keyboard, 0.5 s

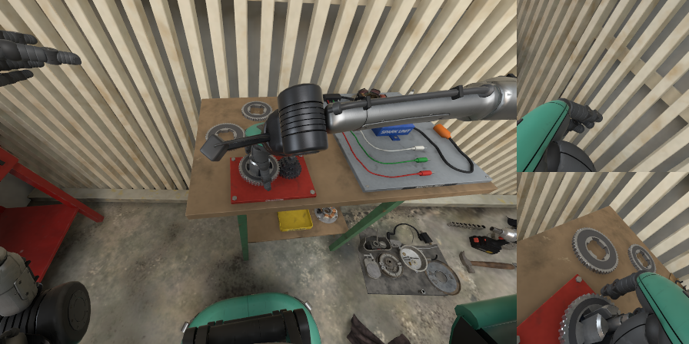R 10 323 266, 3 100 2, -33 -1 94, 96, tips 15 -12 123, 23 102 126, 7 106 125, -10 41 64, -21 39 58. L -317 120 315, 46 34 82, 87 -2 -49, 96, tips 15 12 123, 21 -106 124, 4 -106 125, -13 -107 122, -28 -104 102. Base. Camera 1198, 3 80 60, 100 -3 0

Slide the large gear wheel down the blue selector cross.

R> r52 w3 ring 0 0 1 little 0 0 1
